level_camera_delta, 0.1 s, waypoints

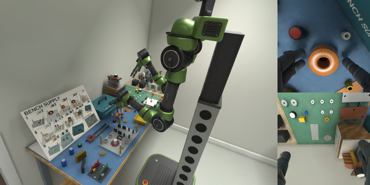R 19 493 1347, -32 93 20, -40 6 -91, 126, tips 0 -75 146, 12 74 147, -12 74 147. L -93 730 1002, 0 100 0, -31 0 95, 72, tips 0 45 145, 12 -44 147, -12 -43 146. Base. Camera 1556, 4 46 89, 100 -9 0

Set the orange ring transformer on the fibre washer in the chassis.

R500500500i500500500m500500500 L500501500501500499489t500495500i500505500m500505500 B500500500
